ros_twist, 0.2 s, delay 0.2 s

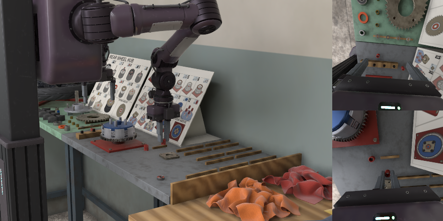R 381 -57 48, 0 1 -100, 100 0 0, 15. L 322 335 134, 0 0 -100, 100 1 0, 110. Base. Camera -521 -1466 508, 53 82 -21, 84 -54 0

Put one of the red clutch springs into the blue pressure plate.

right_twist: {linear: {x: -0.100, y: 0.154, z: 0.120}, angular: {x: 0.00, y: 0.00, z: 0.00}}
right_gripper: {position: 0.012}
left_twist: {linear: {x: -0.001, y: 0.002, z: 0.000}, angular: {x: 0.00, y: 0.00, z: 0.00}}
left_gripper: {position: 0.110}
cmd_vel: {linear: {x: 0.000, y: 0.000}, angular: {z: 0.00}}
